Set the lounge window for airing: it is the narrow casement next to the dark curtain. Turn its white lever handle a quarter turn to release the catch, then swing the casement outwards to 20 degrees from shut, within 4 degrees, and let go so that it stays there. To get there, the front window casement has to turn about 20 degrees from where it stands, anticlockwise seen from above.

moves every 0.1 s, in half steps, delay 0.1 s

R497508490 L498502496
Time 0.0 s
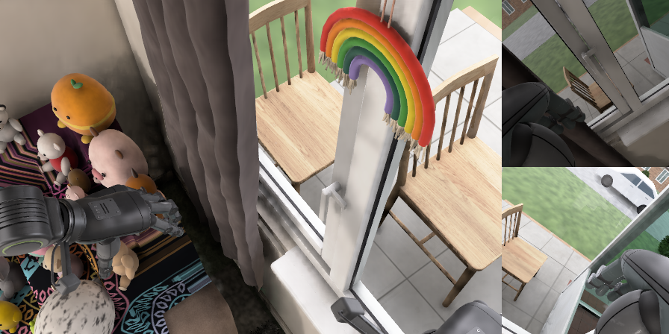C558 R551669288500600500583500556114t518487647i525624648m505625649r485625645l467623622e513679219 L446709342500600500417500444114t518513647i525376648m505376649r485375645l467377622e352698310

Lm500502500
Li498500500m500523498r500513501l500503501
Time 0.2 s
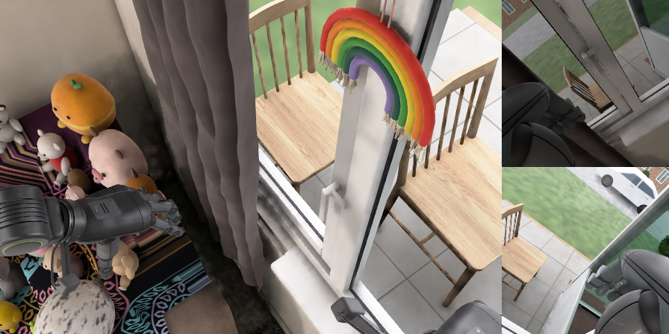C558 R551669288500600500583500556114t518487647i525624648m505625649r485625645l467623622e513679219 L446709342500600500417500444114t518513647i525376648m505376649r485375645l467377622e352698310

Li495500500m500552482r500549492l502526508
Li494500499m502564454r502570465l507563495
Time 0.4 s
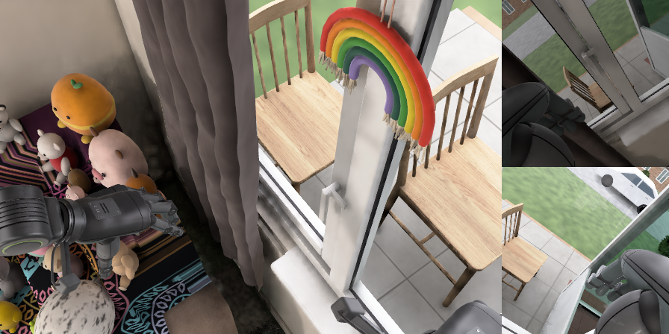C558 R551669288500600500583500556114t518487647i525624648m505625649r485625645l467623622e513679219 L446709342500600500417500444112t518513647i524376648m505390648r485383645l467380624e352698311

Li495500499m503546449r503559437l509572462
Lm502520464r503528445l506547446
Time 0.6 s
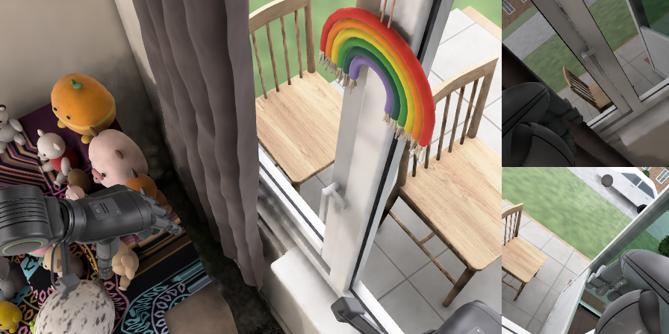C558 R551669288500600500583500556114t518487647i525624648m505625649r485625645l467623622e513679219 L446709342500600500417500444088t518513647i520377648m506438617r486438623l471425626e352698311

Lr501505470l502513457
Lm500501492l499498481
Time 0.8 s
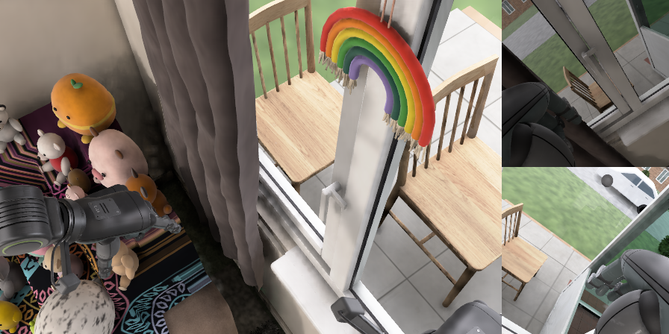C558 R551669288500600500583500556114t518487647i525624648m505625649r485625645l467623622e513679219 L446709342500600500417500444083t518513647i518376647m507447597r488453587l475455591e352698311

Lr500500498l500498494
Lm500500496r500500499l501499497
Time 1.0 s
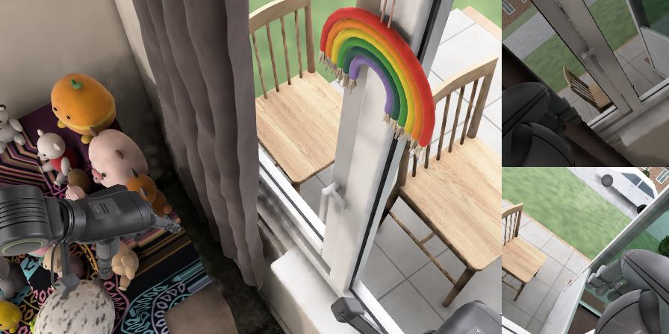C558 R551669288500600500583500556114t518487647i525624648m505625649r485625645l467623622e513679219 L446709342500600500417500444083t518513647i518376647m507448591r488452580l474454573e352698311

Ll501500498
hold
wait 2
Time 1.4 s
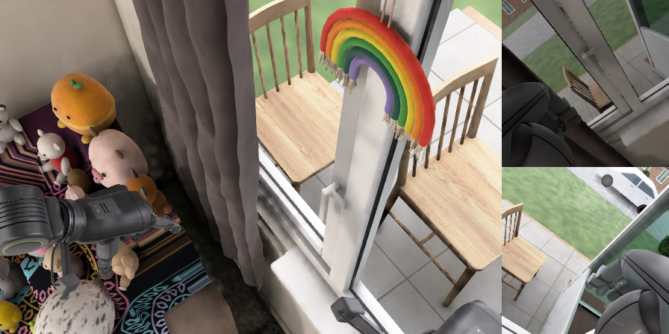C558 R551669288500600500583500556114t518487647i525624648m505625649r485625645l467623622e513679219 L446709342500600500417500444083t518513647i518376647m507448589r488452579l475453571e352698311

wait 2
L505504497504496494500t500497501i500509502
L514510502507490488500t500494501i500513502
L528518506514484480500t500491501i500514501
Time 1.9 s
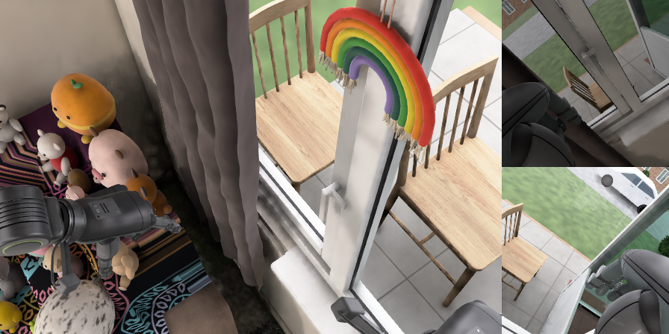C558 R551669288500600500583500556114t518487647i525624648m505625649r485625645l467623622e513679219 L446710342501600500417501444082t518512647i518378648m507448589r488452579l475453571e352699311

L538524510517478471500t500490500i500512500
L551528513519476466500t500490500i500510500
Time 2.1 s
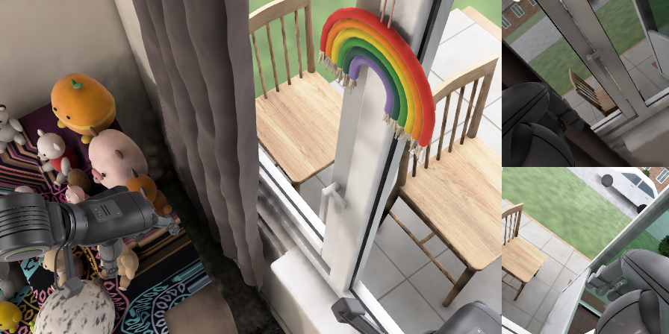C558 R551669288500600500583500556114t518487647i525624648m505625649r485625645l467623622e513679219 L448711343505600503420506441070t518507648i518389649m507448589r488452579l475453571e351701313

L560528513520476463500t500490500i500510500
L568528516519480462500t500489500i500511500
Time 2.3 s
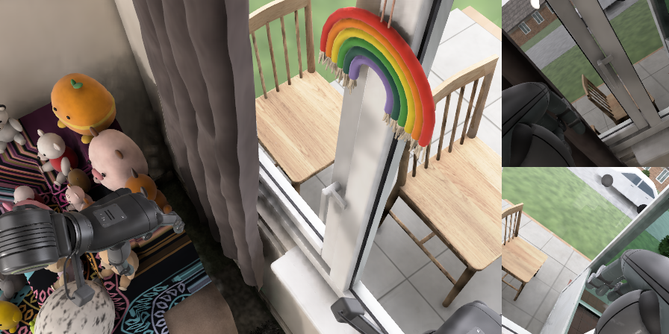C558 R550669288500600500583500556114t518487647i525624648m505625649r485625645l467623622e512679218 L452713345513599509425516436060t518500648i518396649m507448589r488452579l475453571e350706318

Re504504503 L574528515518482460500t500489500i500505500
L581530516516484456500t500489500i500505500
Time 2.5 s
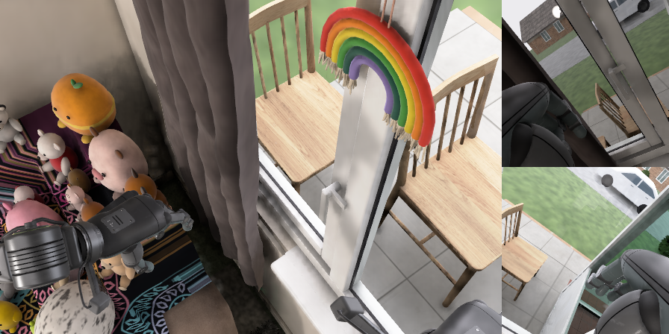C558 R550669288500600500583500556114t518487647i525624648m505625649r485625645l467623622e512679218 L457715347523596515431527433051t518494648i518402649m507448589r488452579l475453571e351710323

L586532520511488454500t500501500i500501500
L591534522506492453500t500493500i501511499m500500498r500500498l500500499
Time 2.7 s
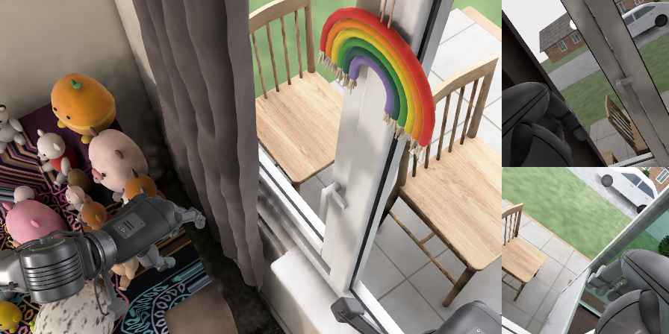C558 R551669288500600500583500556114t518487647i525624648m505625649r485625645l467623622e513679219 L464717349532592521438538431043t518487648i518405649m507448589r488452579l475453571e353714328

L592534524500496451500t499500500i500501500m501500500r500499500l501500500e563586601
L591534522494500452500t500495500i499500500r500500501e563586592
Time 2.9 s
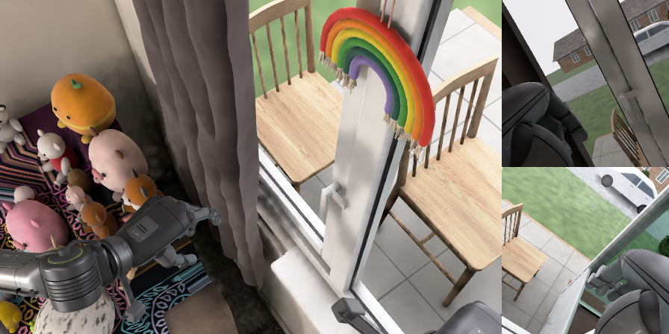C558 R551669288500600500583500556114t518487647i525624648m505625649r485625645l467623622e513679219 L472719351543587524445546430041t518487648i518408649m507448588r488452578l475453571e356719336

L588532521490500452500t500496499i500501500m500500501r500500501e571600594
L581530520486500453500t501485498i501514498m500500497r500500497l500500498e580608590
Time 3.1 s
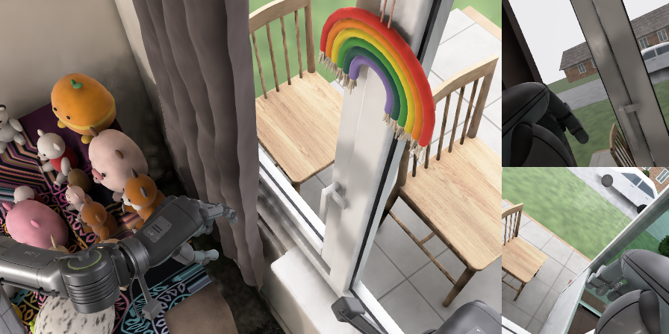C558 R551669288500600500583500556114t518487647i525624648m505625649r485625645l467623622e513679219 L480721353554581523452553429038t518484648i518409649m508448588r488452579l475453571e361726343

Re503502501 L576530518482498455500t500499500i500499500m499500500r500500499l499500500
L570528519479494457500t500502501m500500501
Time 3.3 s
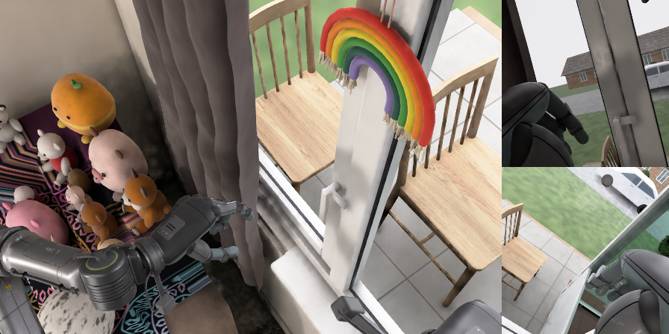C558 R551669288500600500583500556114t518487647i525624648m505625649r485625645l467623622e512679219 L488723355564574520459555427030t518479647i518414649m508448588r488452578l475453571e367734350

L565528519478490460500r500500502l500500501
R497508490 L562526516477484462500t500502500
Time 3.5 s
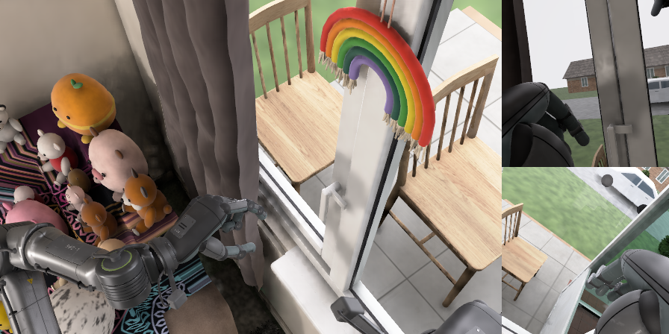C558 R550669288500600500583500556114t518487647i525624648m505625649r485625645l467623622e513679219 L494725356573567517467556424031t518479648i518411649m507449588r488452578l474453571e374744357

L557526516477482467500
L554528514476478469500
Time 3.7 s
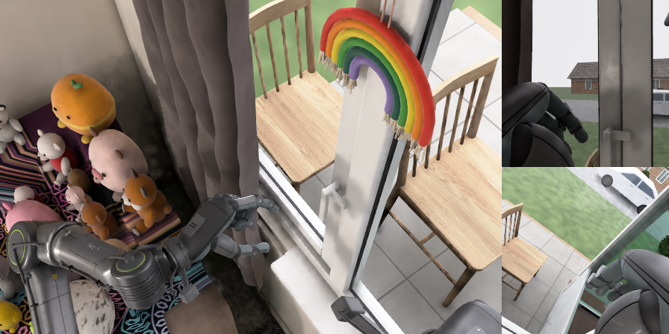C558 R551669289500600500583500556114t518487647i525624648m505625649r485625645l467623622e513679219 L499727358579559515475554419034t518480648i518408649m508448589r488452579l474453571e384754363

L551530513475474472500
L551538513476470474500
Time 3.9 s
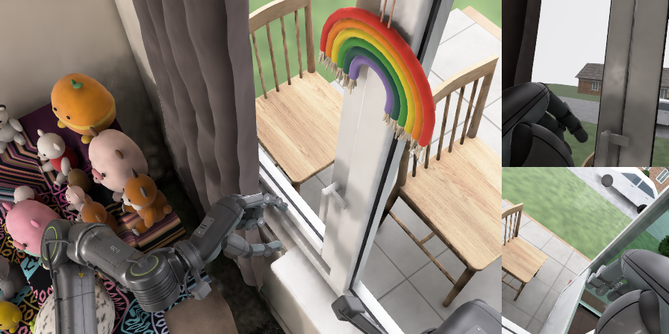C558 R551669289500600500583500556114t518487647i525624648m505625649r485625645l467623622e512679218 L504729360583553516484550415035t518481648i518408649m508448589r488452579l474453571e396765367

L550546511476468474500
L544550507478472478500
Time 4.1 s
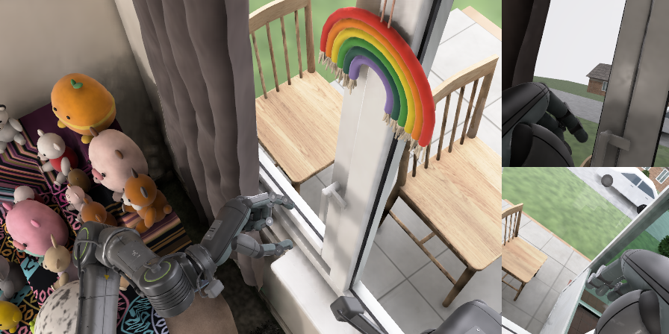C558 R550669288500600500583500556114t518487647i525624648m505625649r485625645l467623622e512678218 L508731361586548518494544411035t518481648i518408649m508448589r488452579l474453571e411774368

L533548504481476480500
L521536501487482487500
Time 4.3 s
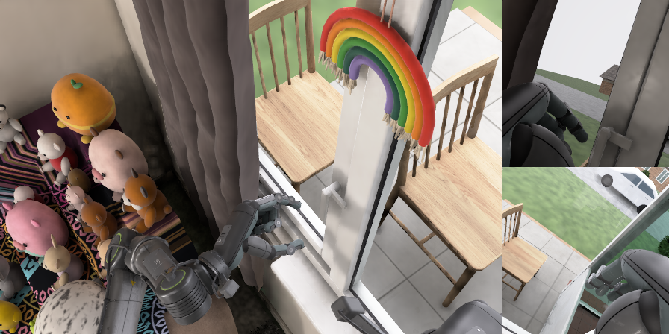C558 R551669288500600500583500556114t518487647i525624648m505625649r485625645l467623622e512678218 L512734363588543522505538408035t518481648i518408649m508448589r488452579l474453571e424785367

hold
hold
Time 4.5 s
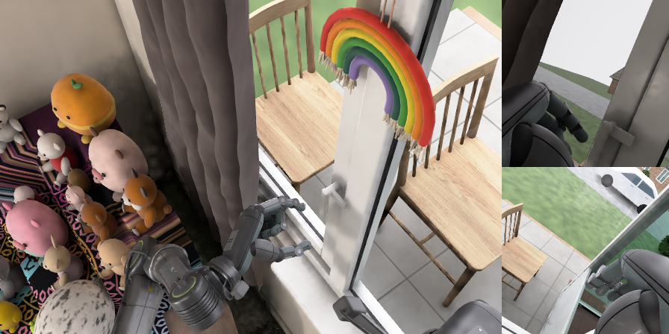C558 R551669288500600500583500556114t518487647i525624648m505625649r485625645l467623622e512678218 L514738363588540525511533406035t518481648i518408649m508448589r488452579l474453571e432791365

hold
hold
